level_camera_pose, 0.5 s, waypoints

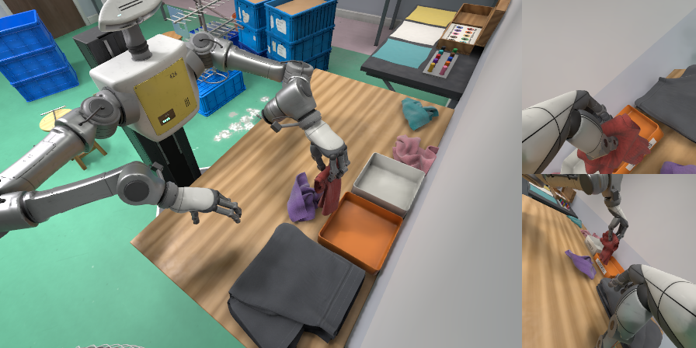R -171 643 379, 18 98 1, 98 -18 4, 104, tips 9 -10 133, 25 112 135, 6 113 135, -12 113 132. L 149 598 473, 15 97 -17, -64 23 74, 11, tips 17 -39 133, 25 -65 136, 6 -66 135, -11 -62 132. Base. Camera 1601, -5 78 63, 100 7 0
R457661345518598501598482504104t500500500i500500500m500500500r500500500 L537650368515597483436523574011t500500500i500500500m500500500r500500500 B500500500

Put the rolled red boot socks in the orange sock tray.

L553652353520595478437530571000t501485495i499511496m500505498r500502499
